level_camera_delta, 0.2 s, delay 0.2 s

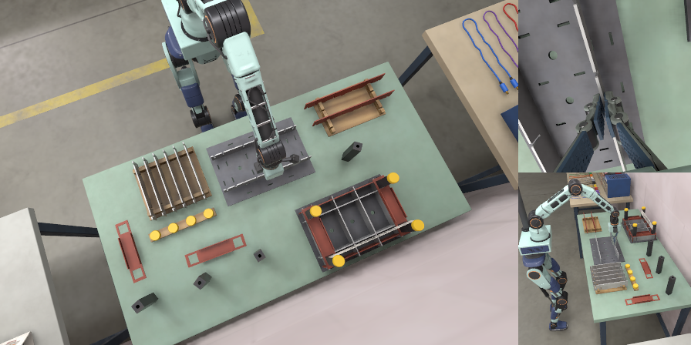R 54 1144 258, 1 100 0, 38 0 -93, 3. Base. Camera 2031, 2 98 22, 100 -2 0

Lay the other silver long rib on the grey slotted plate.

R498502500499501500497
